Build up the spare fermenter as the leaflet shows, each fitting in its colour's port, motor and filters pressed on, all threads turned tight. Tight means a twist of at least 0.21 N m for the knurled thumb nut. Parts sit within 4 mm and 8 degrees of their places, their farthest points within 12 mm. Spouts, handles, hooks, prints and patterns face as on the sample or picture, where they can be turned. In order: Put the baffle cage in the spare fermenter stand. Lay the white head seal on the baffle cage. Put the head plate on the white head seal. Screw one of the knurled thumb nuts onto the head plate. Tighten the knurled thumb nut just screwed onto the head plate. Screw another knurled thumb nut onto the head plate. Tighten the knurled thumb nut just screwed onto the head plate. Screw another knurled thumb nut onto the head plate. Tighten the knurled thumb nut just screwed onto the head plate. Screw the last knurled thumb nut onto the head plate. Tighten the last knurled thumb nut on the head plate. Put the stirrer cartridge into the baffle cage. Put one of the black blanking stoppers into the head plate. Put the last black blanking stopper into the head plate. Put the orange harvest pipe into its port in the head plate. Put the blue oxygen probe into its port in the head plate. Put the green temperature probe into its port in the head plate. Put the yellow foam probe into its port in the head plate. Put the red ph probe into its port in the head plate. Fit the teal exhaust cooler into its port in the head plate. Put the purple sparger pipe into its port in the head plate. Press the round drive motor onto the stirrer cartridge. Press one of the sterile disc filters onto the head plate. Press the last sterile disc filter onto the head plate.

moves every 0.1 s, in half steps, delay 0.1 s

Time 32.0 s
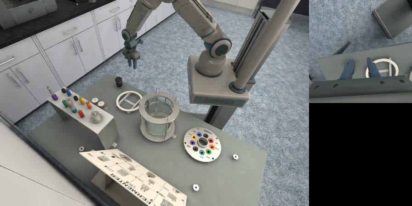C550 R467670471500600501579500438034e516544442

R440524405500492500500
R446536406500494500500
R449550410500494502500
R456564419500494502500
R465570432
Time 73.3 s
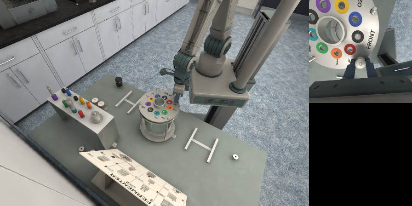C550 R535652388501600501535499594025e565518422

R498498500500610500500
R498498502500596500500
R498498502500520500500
R498498502500438500512
R498498502500396500500
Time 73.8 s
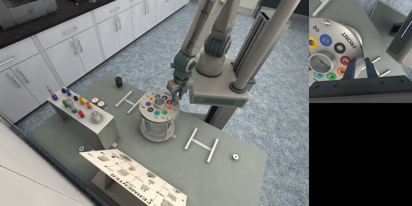C550 R534652388501600500589499545025e567519419

R498498502500386500500
R502500500500384500500
R502500500500386500500
R500500500500386500500
R500500500500386500500
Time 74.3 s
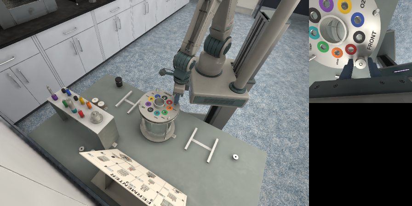C550 R534652388500600500511500599037e564518423

R500500500500386500500
R500500500500386500500
R500500500500386500500
R500500500500386500500
R502500502500386500500
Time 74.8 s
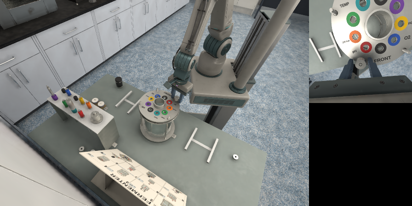C550 R534652388500600500420500561037e560519426

R500500502500386500500
R500500500500388502500
R500500500500388502500
R500500500500386500500e485502510
R500500500502386500500
